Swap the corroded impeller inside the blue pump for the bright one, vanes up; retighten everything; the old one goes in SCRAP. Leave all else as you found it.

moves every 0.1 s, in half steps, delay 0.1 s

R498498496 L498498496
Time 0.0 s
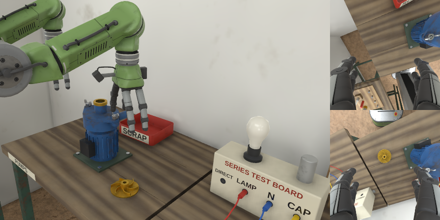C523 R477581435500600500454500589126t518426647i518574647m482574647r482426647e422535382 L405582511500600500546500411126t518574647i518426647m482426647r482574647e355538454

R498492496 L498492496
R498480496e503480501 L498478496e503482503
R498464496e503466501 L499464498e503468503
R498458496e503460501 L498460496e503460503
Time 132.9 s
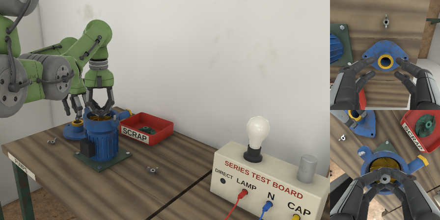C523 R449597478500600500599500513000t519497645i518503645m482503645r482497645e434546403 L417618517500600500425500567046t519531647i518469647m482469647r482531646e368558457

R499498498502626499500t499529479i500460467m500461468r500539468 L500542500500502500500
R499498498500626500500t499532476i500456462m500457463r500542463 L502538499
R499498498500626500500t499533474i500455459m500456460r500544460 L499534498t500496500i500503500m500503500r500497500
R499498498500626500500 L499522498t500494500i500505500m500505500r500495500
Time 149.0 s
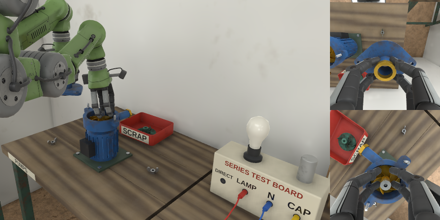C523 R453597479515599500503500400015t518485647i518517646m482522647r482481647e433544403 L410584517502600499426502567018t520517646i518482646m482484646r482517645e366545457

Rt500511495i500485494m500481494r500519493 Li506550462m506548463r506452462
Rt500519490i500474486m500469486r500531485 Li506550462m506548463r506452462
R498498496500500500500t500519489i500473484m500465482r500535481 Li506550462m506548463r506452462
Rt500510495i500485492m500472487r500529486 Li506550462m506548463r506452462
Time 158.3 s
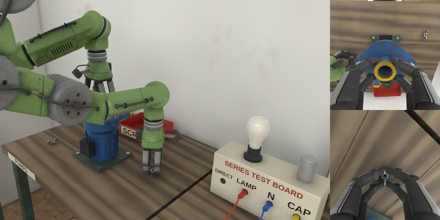C523 R494636454500600500493500400002t518491647i518509647m482509647r482491647e446555396 L449591478502600500426501567018t520517646i518482646m482484646r482517645e378548450

Rt500520488i500470481m500470481r500530482 Li507550462m507548463r507452460
Rt500532477i500456463m500456463r500544464 Li507550462m507548463r507452460
Rt500535473i500453457m500453457r500547457 Li507550462m507548463r507452460
R499496498i500453458m500454458r500546458 Li507550462m507548463r507452460
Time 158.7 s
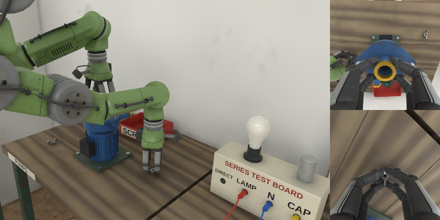C523 R494636454500600500493500400000t518494646i518507646m482506646r482493646e446555396 L449591478502600500426501567018t520517646i518482646m482484646r482517645e378548450

R499484498t500533475m500454459r500546460 Li507550462m507548463r507452460
R497472499 Li507550462m507548463r507452460
R498462501 Li507550462m507548463r507452460
R497462499 Li507550462m507548463r507452460
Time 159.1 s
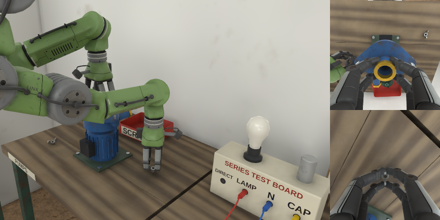C523 R494633454501600500493500400000t519495645i518507646m482506646r482493645e445554396 L449591478502600500426501567018t520517646i518482646m482484646r482517645e378548450

R497474499 Li507550462m507548463r507452460
R497490499 Li507550462m507548463r507452460
Li507550462m507548463r507452460
Li507550462m507548463r507452460
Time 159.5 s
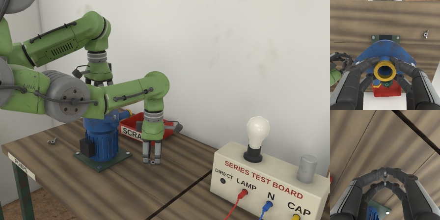C523 R494628454500600500493500400000t519495645i518507646m482506646r482493645e445553396 L449591478502600500426501567018t520517646i518482646m482484646r482517645e379548450

Li507550462m507548463r507452460
Li507550462m507548463r507452460
L497492499i507550462m507548463r507452460
Li507550462m507548463r507452460
Li507550462m507548463r507452460
Li507550462m507548463r507452460
L497492499i507550462m507548463r507452460
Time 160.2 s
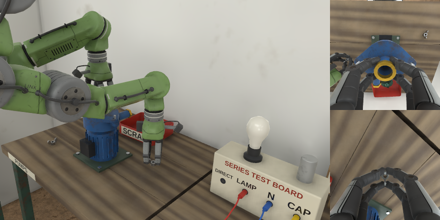C523 R494628455500600500493500400000t519495645i518507646m482506646r482493645e445553396 L449591478502600500426501567018t520517646i518482646m482484646r482517645e378548450

Li507550462m507548463r507452460
Li507550462m507548463r507452460
Li507550462m507548463r507452460
Lt496466480i506549463m506547464r505453461
L497498499t498483492i503527487m503526487r503473486
Lt500501500i500501500m500501500r500500501
L497498497i500499500m500499500r500501500
R499498498 Lt500501500i500499500m500499500r500501500
Lt499501499i500499499m500499499r500501499
Lt499502499i500498499m500498499r500502499
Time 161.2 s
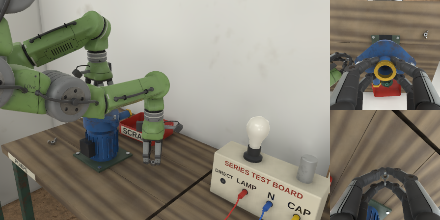C523 R494628454500600500493500400000t519495645i518507646m482506646r482493645e445553396 L449591478502600500426501567024t520519646i518480647m482481647r482520646e378548450

Lt499509500i500491500m500490500r500509500
Lt499513500i500488500m500486500r500513500
Lt499510500i500492500m500489500r500510500
Lt499503500m500496500r500504500
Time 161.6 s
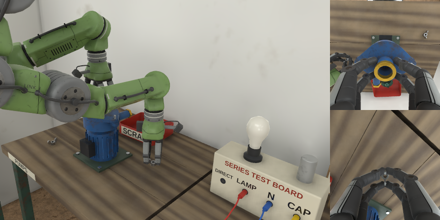C523 R494628454500600500493500400000t519495645i518507646m482506646r482493645e445553396 L449591478502600500426501567035t519525646i518475646m482475646r482525646e378548450

hold
hold
L497482499
L497454499
